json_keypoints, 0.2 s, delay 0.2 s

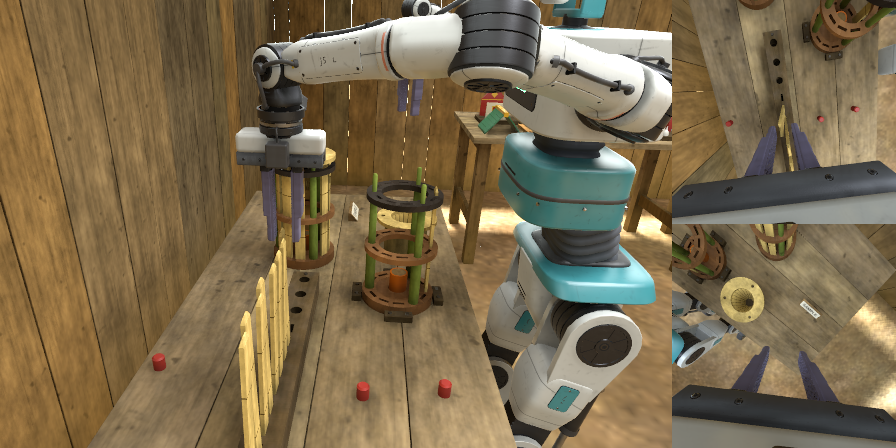R 321 -430 348, 0 0 -100, 51 -86 0, 54. L 554 257 273, 0 0 -100, -100 0 0, 28. Base. Camera 419 957 608, 7 -91 -41, -100 -8 2
{"right": {"points": [320.7, -429.1, 468.5, 302.1, -397.9, 348.3, 339.8, -461.1, 348.6]}, "left": {"points": [553.7, 257.4, 392.6, 529.9, 257.1, 272.6, 577.8, 257.0, 272.7]}, "base": [0.0, 0.0, 0.000]}

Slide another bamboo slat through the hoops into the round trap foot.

{"right": {"points": [320.8, -429.0, 468.5, 302.2, -397.9, 348.3, 339.8, -461.0, 348.6]}, "left": {"points": [553.5, 257.1, 392.6, 543.7, 256.7, 272.6, 563.7, 256.6, 272.6]}, "base": [0.1, 0.0, 0.000]}
